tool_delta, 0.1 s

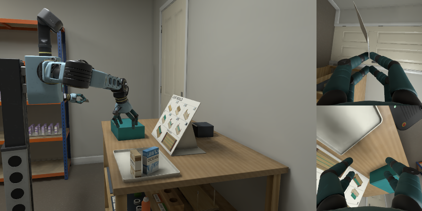R -161 273 1192, 13 94 32, -94 2 34, 71, tips 19 -44 131, 19 44 131, -19 44 131, -19 -44 131. L -677 255 2116, 73 18 66, 13 -98 12, 0, tips 19 6 130, 19 -5 129, -19 -5 130, -19 6 130. Base. Camera 414, 0 14 99, 100 -1 0

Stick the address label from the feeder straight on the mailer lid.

R500501500500500500501t500500500i500500500m500500500r500500500 L501500500500500500500t500488494i500518490m500519489r500481489 B507485544
